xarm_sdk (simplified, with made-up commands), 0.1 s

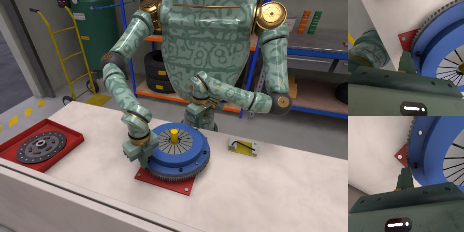R 532 -87 85, 1 0 -100, -87 50 -1, 0. L 255 48 85, 0 1 -100, 87 -49 0, 0. Base. Camera 922 168 642, -75 -27 -60, -33 94 -1
right.set_servo_cartesian([531.6, -87.3, 85.3, -179.6, 0.0, -119.8])
right.set_gripper_position(0)
left.set_servo_cartesian([255.4, 48.1, 84.8, -179.7, -0.8, 60.8])
left.set_gripper_position(0)
base.move(0.0, 0.0, 0.0)

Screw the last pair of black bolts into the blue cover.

right.set_servo_cartesian([531.6, -87.2, 84.9, -179.6, 0.0, -120.1])
right.set_gripper_position(2)
left.set_servo_cartesian([256.8, 47.0, 84.4, -179.7, -0.7, 58.8])
base.move(0.0, -0.1, 0.0)
